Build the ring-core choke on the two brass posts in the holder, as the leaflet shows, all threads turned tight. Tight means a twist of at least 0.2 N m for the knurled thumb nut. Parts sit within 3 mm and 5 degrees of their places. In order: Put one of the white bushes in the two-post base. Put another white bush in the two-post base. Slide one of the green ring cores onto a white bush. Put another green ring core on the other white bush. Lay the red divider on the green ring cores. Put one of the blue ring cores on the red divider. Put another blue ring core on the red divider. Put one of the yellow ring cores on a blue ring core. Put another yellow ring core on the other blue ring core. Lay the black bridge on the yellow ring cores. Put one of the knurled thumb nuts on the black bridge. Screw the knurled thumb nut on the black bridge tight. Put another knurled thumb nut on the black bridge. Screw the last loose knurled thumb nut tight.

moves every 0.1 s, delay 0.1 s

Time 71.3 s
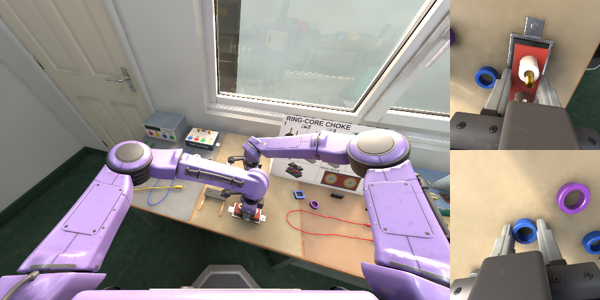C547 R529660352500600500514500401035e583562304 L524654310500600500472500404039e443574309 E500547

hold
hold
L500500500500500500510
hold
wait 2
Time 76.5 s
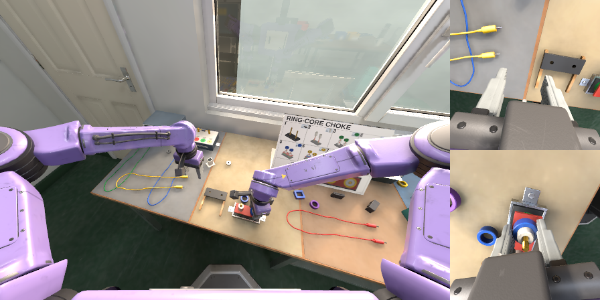C547 R530651308500600500514500401035e597548294 L469631339501600500596500472052e402551294 E500547

hold
hold
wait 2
R500500500500500500511
hold
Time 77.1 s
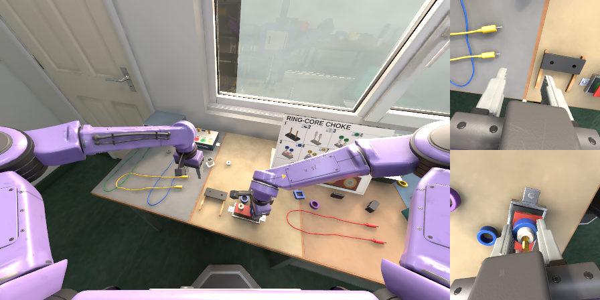C547 R530651308500600500514500401035e597548293 L469631339501600500596500472052e402551294 E500547

hold
R500492500 L506500498
R500480499 L516501496
R506467501 L530502492
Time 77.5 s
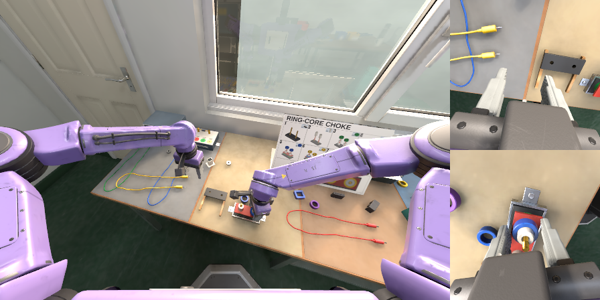C547 R530651308500600500514500401046e597548293 L469631339501600500596500472052e402551294 E500547

R516457503 L544503489e532497516
R533458508 L555504486e539497518
R550468512 L562505484e546499519
R563480515 L565505483e550499517
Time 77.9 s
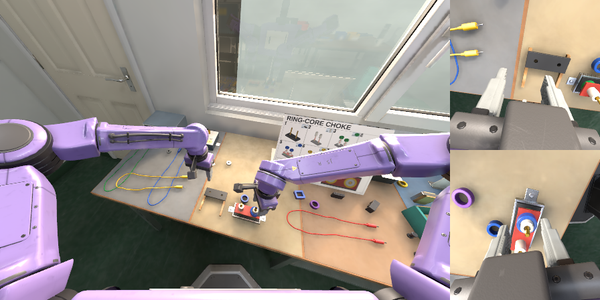C547 R535639309500600501514501401046e604542286 L481632336500600500596500472052e411550298 E500547

R570488516 L566505483e553500515
R573492517 L567505482e555503513
R574493517 L566506482
R573494517 L563511483
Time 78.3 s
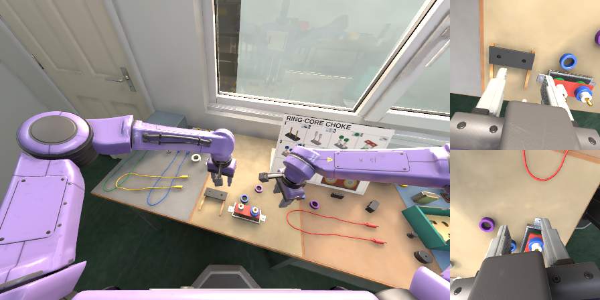C547 R555634314499600501514501401046e618544270 L501634331500600500596500472052e427550304 E500547

R572494517 L558518485
R563496515 L544529488e542519505
R551497512 L526539493e528526506
R535498508 L511542497
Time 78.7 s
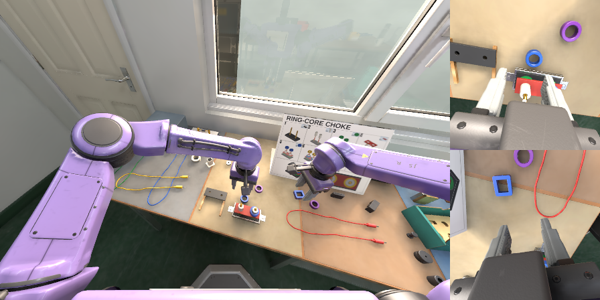C547 R577632319499600500514501401046e627551257 L520639326500600500596500472052e444553306 E500547

L502538500
R509499502 L500527500
L500516500
L500507500
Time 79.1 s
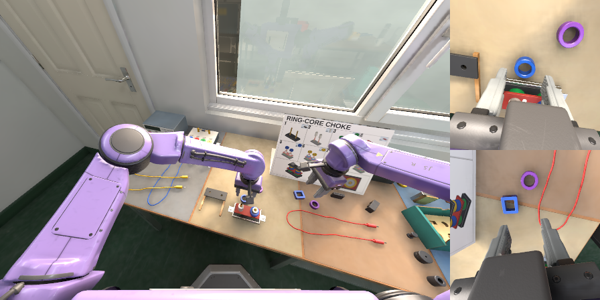C547 R586631321500600500514500401046e630553253 L523651325500600500596500472052e449560307 E500547

hold
hold
hold
hold
Re500506498 L499507500e500507500
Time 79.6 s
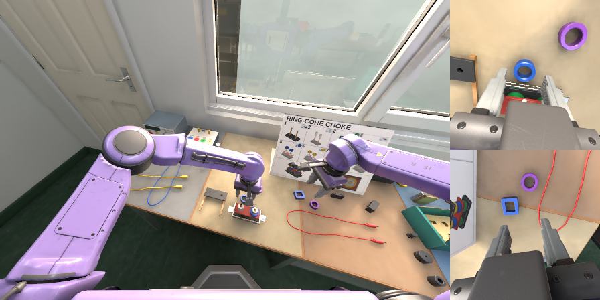C547 R586631321500600500514500401046e630553253 L523653325500600500596500472052e449561307 E500547

L499515500e502512501
L499521500e503514501
L500521500e503512501
L500515500e502509501
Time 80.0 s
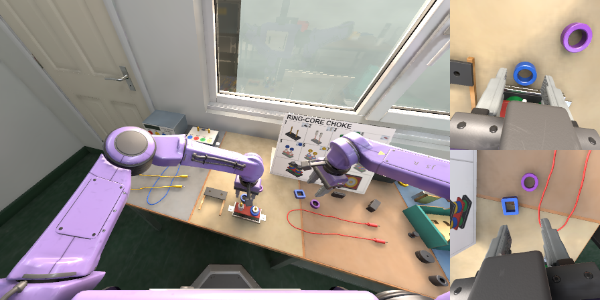C547 R586629321500600500514500401046e630553252 L523654325500600500596500472052e449562307 E500547

hold
L500503500
L500501500500500500460
L500501500500500500460
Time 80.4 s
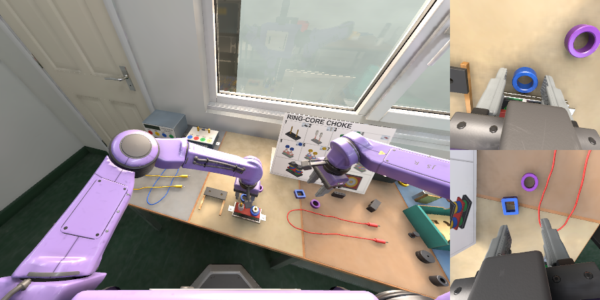C547 R586629321500600500514500401046e630553252 L523658325500600500596500472052e450564308 E500547

L500500500500500500460
L500500500500500500490
L500500500500500500490
L500500500500500500490
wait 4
L500488500
L500475500
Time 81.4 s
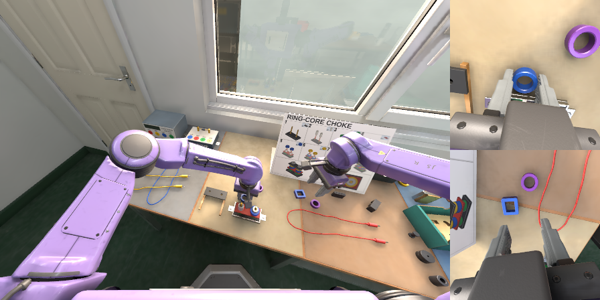C547 R586629321500600500514500401046e630553252 L523658325500600500596500472035e450564308 E500547

L500456500e492475496
L499443498e489469494
L495440488e484465492
L490447476e481463490
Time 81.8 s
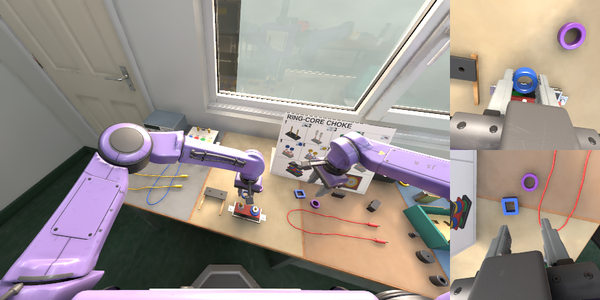C547 R586629321500600500514500401046e630553252 L523647325501600500596500472035e448557306 E500547

L484470464e480470491
L482495459e483482494
L486515467e491496499
L491524481e498505502
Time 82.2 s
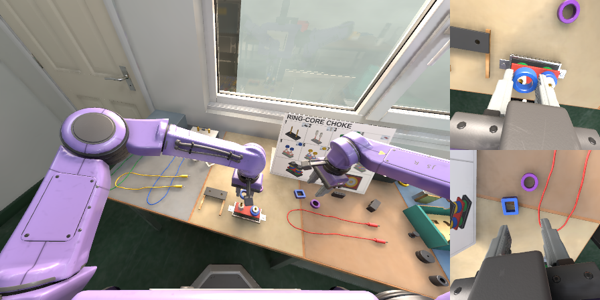C547 R586629321500600500514500401046e630553252 L519635316501600501596500472035e442548304 E500547

L496520492e502508503
hold
hold
hold
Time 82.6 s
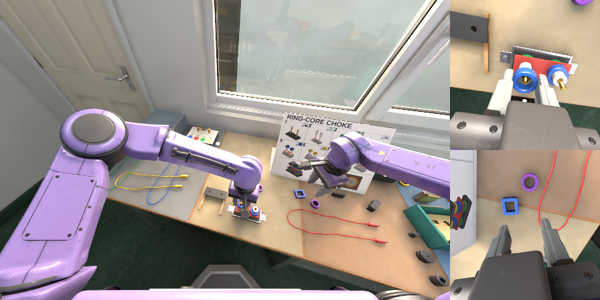C547 R586629321500600500514500401046e630553252 L517641311500600500596500472035e442549304 E500547

hold
hold
L500501500
L500502500
L500504500
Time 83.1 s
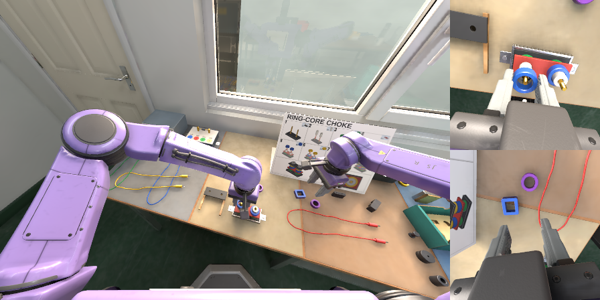C547 R586629321500600500514500401046e630553252 L517642311500600500596500472035e442549304 E500547

L500506500
L500506500
L500506500
L500506500
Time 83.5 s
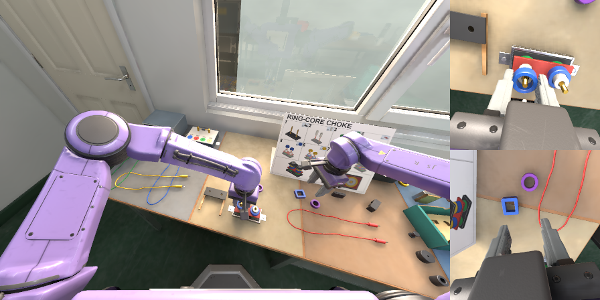C547 R586629321500600500514500401046e630553252 L517644311500600500596500472035e442550305 E500547

L500506500
L500507500
L500507500
L500507500
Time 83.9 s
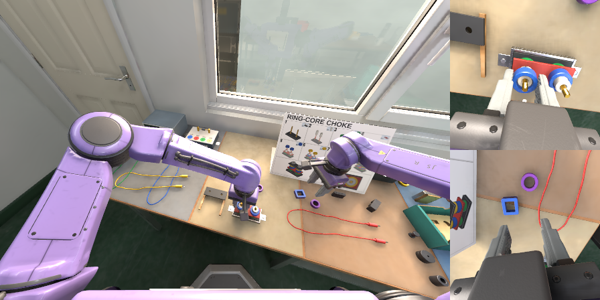C547 R586629321500600500514500401046e630553252 L517646311500600500596500472035e443551305 E500547

L500506499
L500506499
L500506500
L500506500
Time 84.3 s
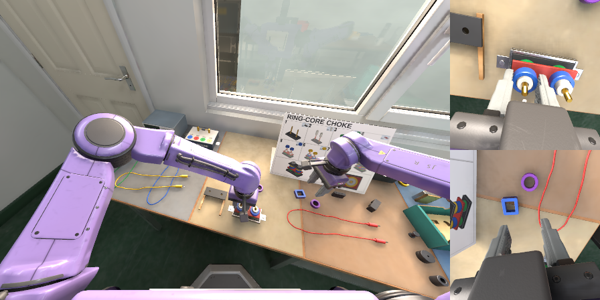C547 R586629321500600500514500401046e630553252 L517648311500600500596500472035e443552305 E500547

L500506500
L500506500
Le500506502
hold
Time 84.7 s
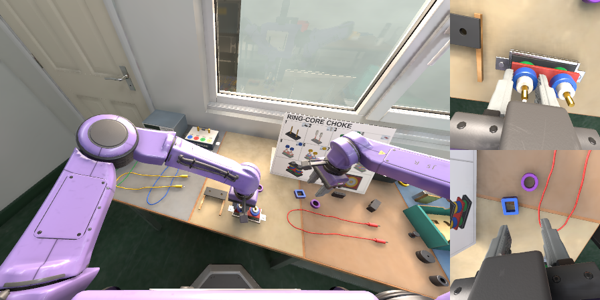C547 R586629321500600500514500401046e630553252 L517649311500600500596500472035e444553306 E500547

L500500500e500500500
Le501497499
hold
hold
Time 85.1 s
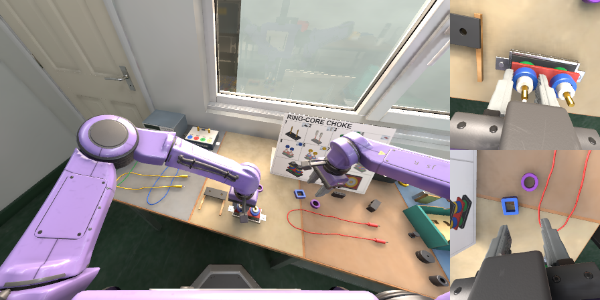C547 R586629321500600500514500401046e630553252 L517649311500600500596500472035e444553306 E500547

hold
hold
R504491504500501500500 L500500500500500500510
R509480510500503500503 L500498500
R517466517500505500500e499498500 L500490500
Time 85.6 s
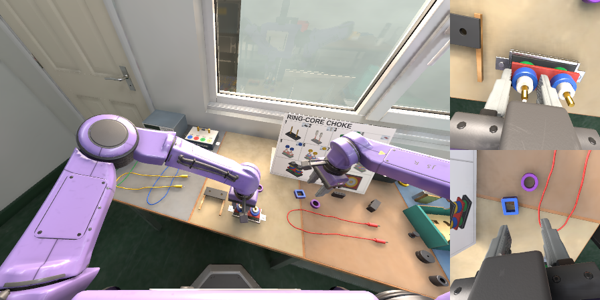C547 R586629321500600500514500401046e630553252 L517649311500600500596500472045e444553306 E500547

R522455523500506500500e500500501 L499478500
R526448526500507500500e497496505 L499463500
R528444527500508500503e492485508 L499451500
R528444527500508500500 L500444500
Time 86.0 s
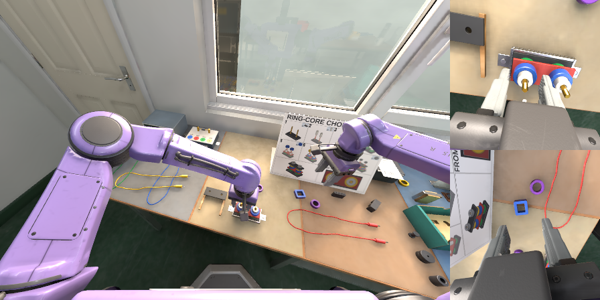C547 R593617327500600500508500400049e629552252 L517644311500600500596500472045e443550305 E500547

R526446526500507500500 L500446499
R521455522500506500500 L500468499
R516465517500505500500 L500492499e499498499
R510479511 L500506500
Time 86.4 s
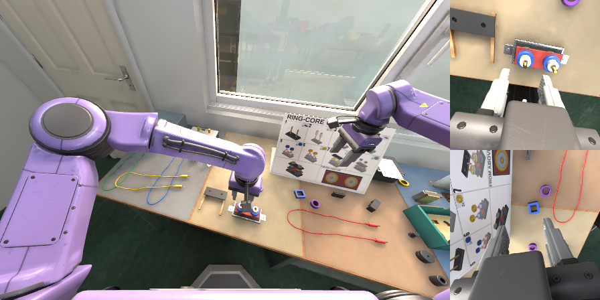C547 R601599336500600500500500400052e626545255 L517628311501600500596499472045e439541301 E500547

hold
hold
hold
R500499499
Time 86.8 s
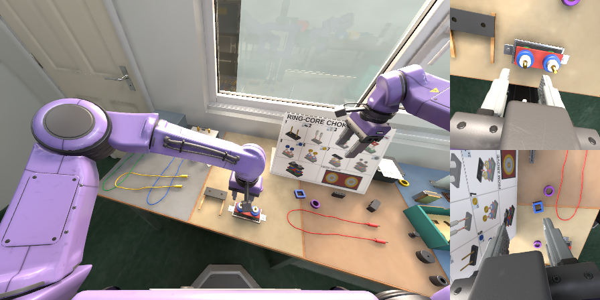C547 R604594338500600500497500400052e623542257 L517629311500600500596500472045e440542301 E500547

hold
hold
B500500504
R500500500 B500500512
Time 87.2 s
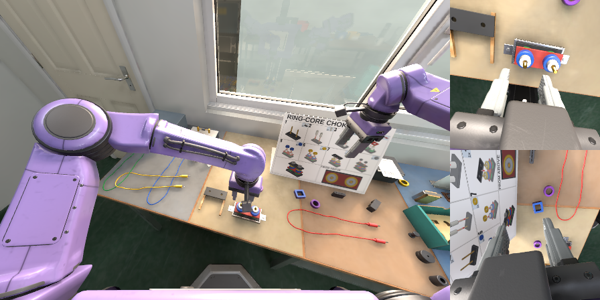C547 R604594338500600500497500400052e624542257 L517629311500600500596500472045e440542301 E500547

B500500523
R498500501 L498500500 B500500532
B500500540
B500500547
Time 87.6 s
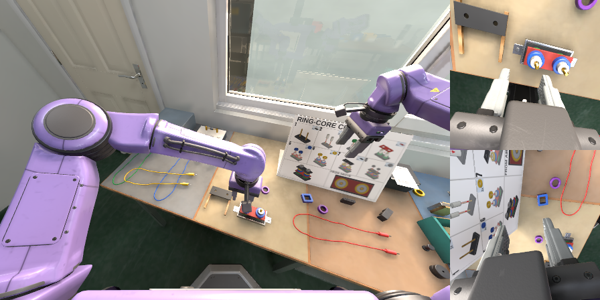C547 R604594338500600500497500400052e624542255 L517629311500600500596500472045e441542302 E500547

B500500554
R499499501 B500500561
L499500500 B500500567
B500500572
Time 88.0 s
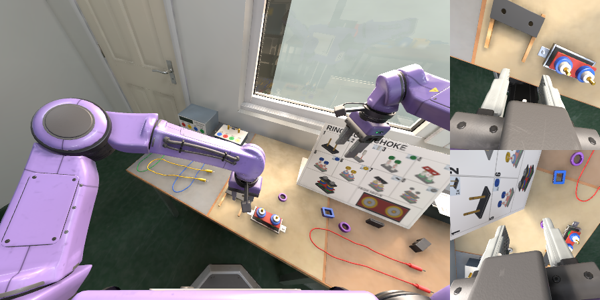C547 R603594339500600500497500400052e624542254 L516629311500600500596500472045e441542303 E500547

B500500576
B500500579
B500500581
R499500500 B500500583
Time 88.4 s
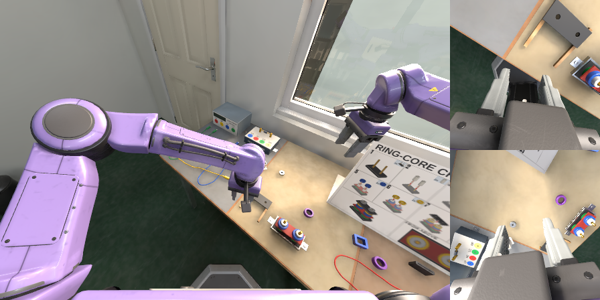C547 R603594339500600500497500400052e624542253 L516629311500600500596500472045e442542303 E500547

B500500584
B500500583
B500500581
B500500578
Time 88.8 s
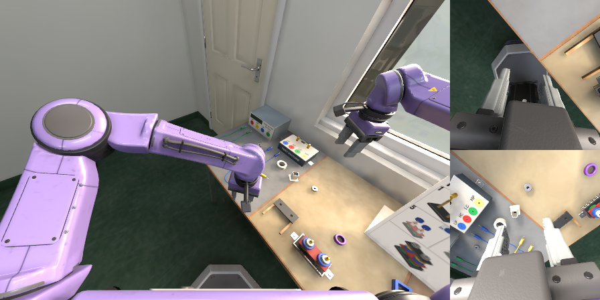C547 R603594339500600500497500400052e624542254 L516629311500600500596500472045e442542303 E500547

B500500575
B500500570
B500500565
R500499499 B500500558
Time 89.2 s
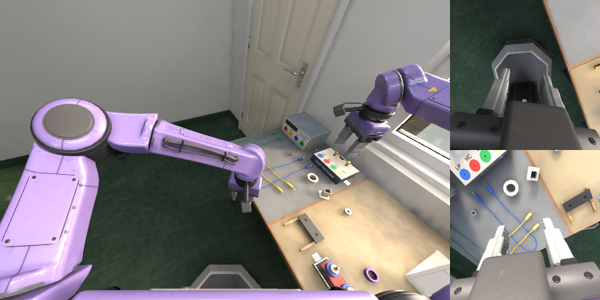C547 R603594339500600500497500400052e624541254 L517629311500600500596500472045e441542303 E500547

B500500551
R501500499 B500500544
R501500499 B500500536
R501500499 B500500527
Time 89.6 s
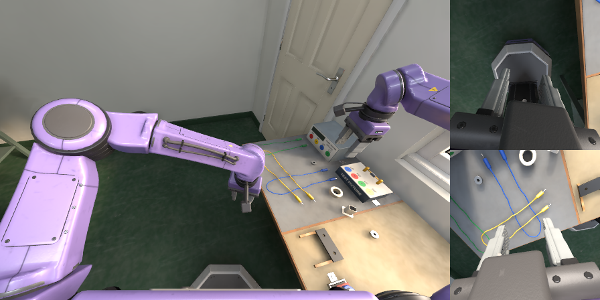C547 R603594339500600500497500400052e624542256 L517629311500600500596500472045e441542302 E500547

R501500499 L501500500 B500500518
B500500509
R502500499 B498500503
B493500500
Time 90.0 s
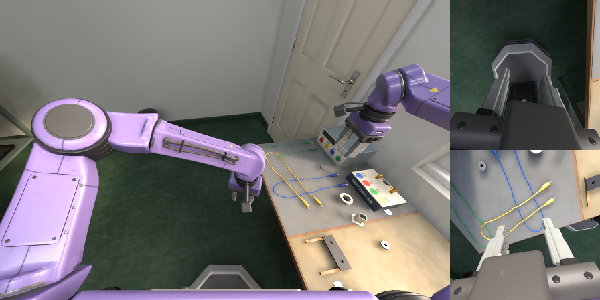C547 R604594339500600500497500400052e623542257 L517629311500600500596500472045e440542301 E500547

B486500499
L500499498 B479500499
B471500500
B465500500
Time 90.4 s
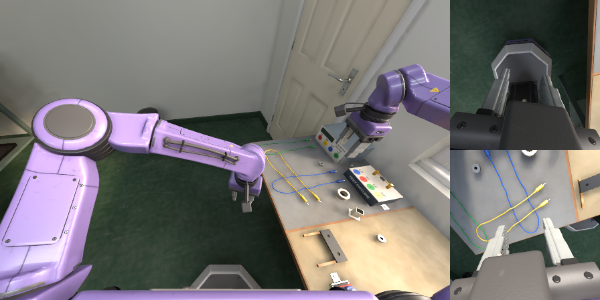C547 R604594338500600500497500400052e623542258 L517630311500600500596500472045e439542302 E500547

B459500500
L500499499 B453500500
B447500500
B442500500
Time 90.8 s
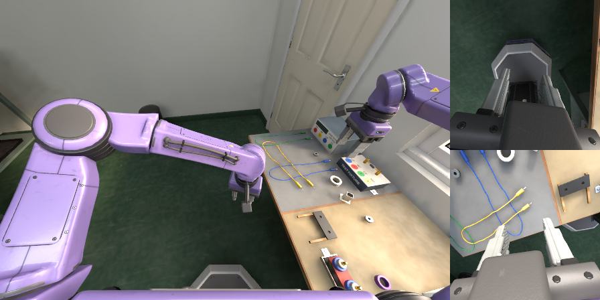C547 R604594338500600500497500400052e623542259 L517630311500600500596500472045e440542304 E500547

B438500500
B435500500
B432500500
B429500500
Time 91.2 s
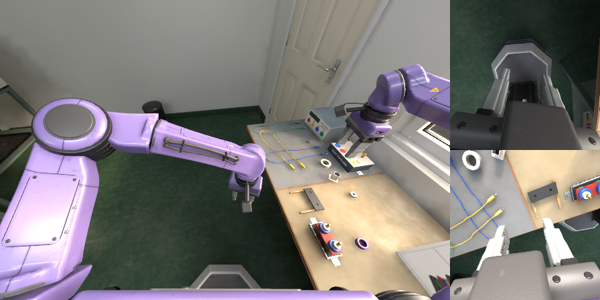C547 R604594339500600500497500400052e623542261 L517629311500600500596500472045e440542305 E500547

B428500500
B427500500
B426500500
B426500501
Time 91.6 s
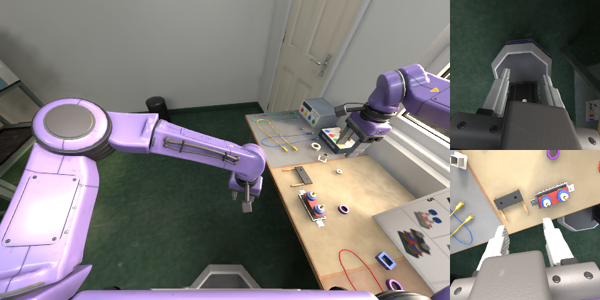C547 R604594339500600500497500400052e623542261 L517629311500600500596500472045e440542306 E500547

B428500501
B430500500
B433500500
B436500500
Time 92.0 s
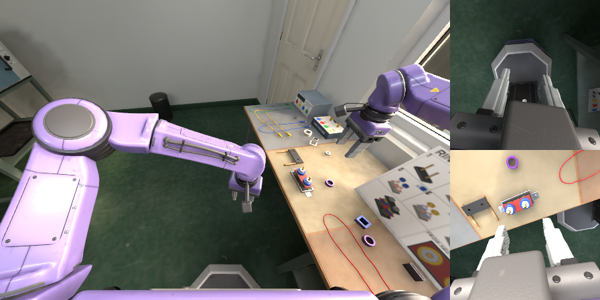C547 R604594339500600500497500400052e623542261 L517629311500600500596500472045e440542305 E500547

B440500500
B444500500
B449500500
B454500500
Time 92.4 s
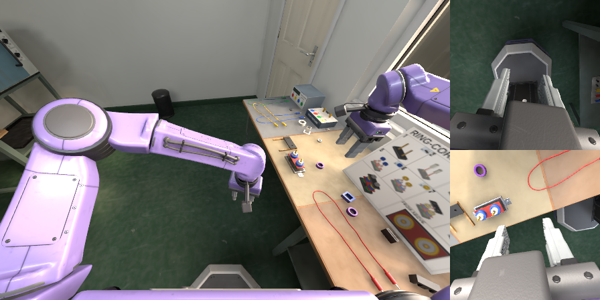C547 R604594339500600500497500400052e623542260 L517629311500600500596500472045e440542305 E500547

B460500500
B467500500
B474500500
B481500500
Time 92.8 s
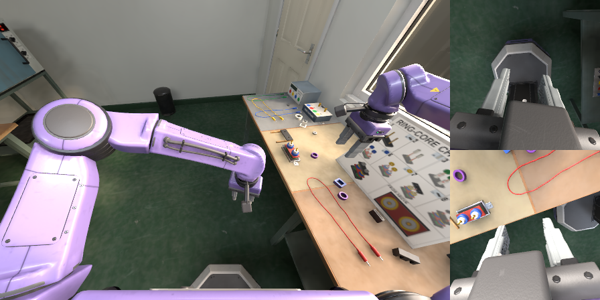C547 R604594339500600500497500400052e623542259 L517629311500600500596500472045e440542304 E500547

B487500500
hold
B500500496
B504500487
